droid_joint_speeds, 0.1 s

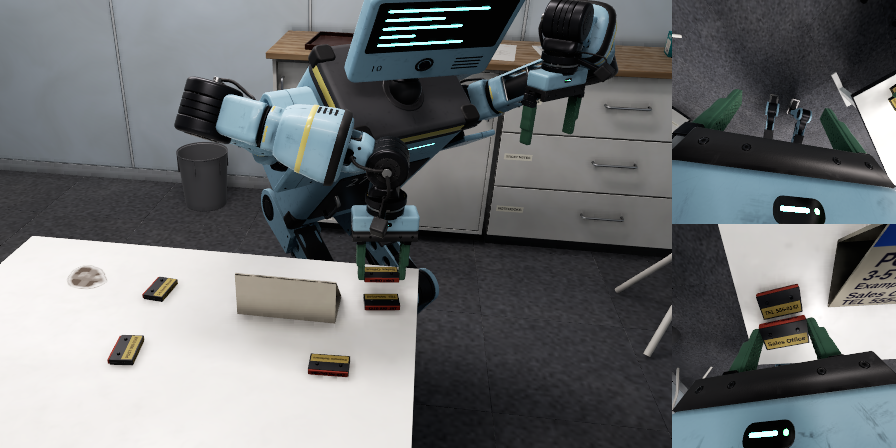R joints -1 131 47 114 115 -76 -99, 502 -274 51, 0 0 -100, -51 -86 0, 61. L joints 163 25 -82 88 -61 111 -110, 503 110 243, 0 0 -100, 0 -100 0, 110. Torso joints 152. Camera 1267 -873 652, -74 49 -46, 54 84 2

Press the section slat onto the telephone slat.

[-0.11, 0.01, -0.03, -0.27, -0.03, -0.01, -0.24, 0.58, 0.00, 0.00, 0.00, 0.01, 0.00, 0.00, 0.00, 0.00, 0.000]
